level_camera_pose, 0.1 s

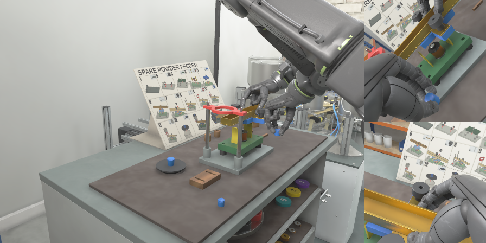R 220 247 953, -37 85 -38, -75 -3 66, 32, tips 13 17 104, 20 59 106, 6 64 106, -8 36 47, -18 35 43. L 255 257 775, -4 100 4, 65 6 -76, 6, tips 13 -30 104, 20 -49 105, 5 -48 105, -9 -36 47, -18 -35 43. Base. Camera 397, 0 29 96, 100 0 0
R555562488463585462425497566032t500500500i500500500m500500500r500500500l500500500 L564564444496600504565506424006t500500500i500500500m500500500r500500500l500500500 B500500500

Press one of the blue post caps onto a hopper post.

R552562484463584461425497566017t505531489i498484495m499481492l501499500 L564564444496600504564506424000t501487496i498508497m500505498r500501500
